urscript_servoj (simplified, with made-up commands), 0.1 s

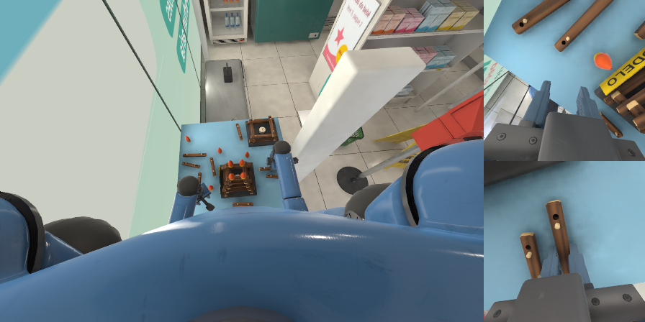R joints 0 -4 97 0 -94 -86, 411 -217 15, 0 0 -100, 100 -8 0, 17. L joints -17 -26 128 0 -102 47, 265 162 84, 0 0 -100, 50 -86 0, 42. Torso joints 756. Base. Camera 90 -7 860, 41 -5 -91, -11 -99 0
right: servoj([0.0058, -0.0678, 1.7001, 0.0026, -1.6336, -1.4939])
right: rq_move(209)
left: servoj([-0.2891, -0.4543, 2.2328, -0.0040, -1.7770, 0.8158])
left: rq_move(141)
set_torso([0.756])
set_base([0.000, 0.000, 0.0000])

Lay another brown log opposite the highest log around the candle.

right: servoj([-0.0032, -0.0363, 1.7208, 0.0025, -1.6850, -1.4142])
right: rq_move(255)
left: servoj([-0.2881, -0.4538, 2.2323, -0.0038, -1.7772, 0.8148])
set_base([0.000, 0.000, -0.0001])
